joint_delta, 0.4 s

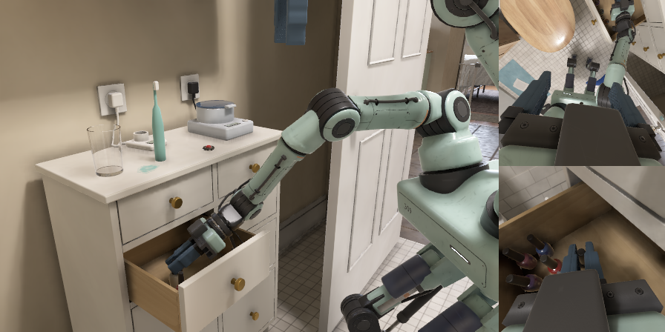R joints -27 78 -49 77 -26 -41 41, 590 -77 606, 80 29 -53, 34 -94 0, 13. L joints -40 30 -4 36 -23 115 25, 359 54 1116, 0 0 -100, 0 -100 0, 94. Torso joints 209. Camera 495 705 1128, -10 -94 -34, -99 11 0

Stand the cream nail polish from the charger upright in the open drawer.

R501501500499501500499519
